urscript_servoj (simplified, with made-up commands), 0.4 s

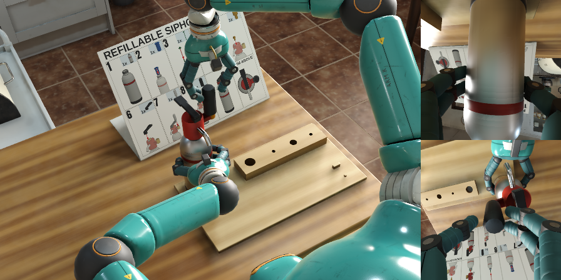R joints 138 63 -122 76 -50 85 146, 527 -276 1141, -1 0 -100, 50 87 -1, 35, tips 0 -26 145, 12 27 147, -12 26 147. L joints 101 13 -93 87 18 -55 7, 538 -231 959, 74 -50 -44, 56 83 -1, 64, tips 0 46 145, 12 -35 146, -12 -36 146. Torso joints 471. Base. Camera -118 390 1916, 50 -50 -71, -75 -66 -6
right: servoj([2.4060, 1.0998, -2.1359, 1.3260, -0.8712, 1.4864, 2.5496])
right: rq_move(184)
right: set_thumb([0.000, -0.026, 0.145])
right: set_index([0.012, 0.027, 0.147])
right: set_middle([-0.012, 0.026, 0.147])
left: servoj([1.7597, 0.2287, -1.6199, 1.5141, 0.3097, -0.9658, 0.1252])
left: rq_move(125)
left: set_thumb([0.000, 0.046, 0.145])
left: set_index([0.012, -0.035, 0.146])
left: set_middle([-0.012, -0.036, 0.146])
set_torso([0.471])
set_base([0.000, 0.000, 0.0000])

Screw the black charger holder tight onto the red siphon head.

right: servoj([2.4117, 1.0980, -2.1338, 1.3166, -0.8689, 1.4980, 2.5464])
right: rq_move(165)
right: set_thumb([0.000, -0.032, 0.145])
right: set_index([0.012, 0.031, 0.147])
right: set_middle([-0.012, 0.031, 0.146])
left: servoj([1.7585, 0.2296, -1.6179, 1.5169, 0.3100, -0.9668, 0.1273])
left: rq_move(156)
left: set_thumb([0.000, 0.026, 0.143])
left: set_index([0.012, -0.019, 0.143])
left: set_middle([-0.012, -0.020, 0.144])
set_base([0.000, 0.000, -0.0001])
